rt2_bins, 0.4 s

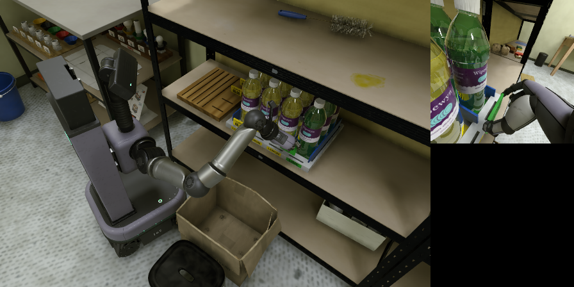R 482 -494 707, 55 18 -82, 26 -96 -4, 39, tips 12 4 104, 12 74 105, 5 37 54, -8 35 48. Base. Camera -167 -947 1521, 39 55 -74, 82 -58 0

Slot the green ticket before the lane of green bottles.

0 141 117 111 128 128 128 179 128 128 128 128 128 128 128 128 128 128 128 128 128 128 128
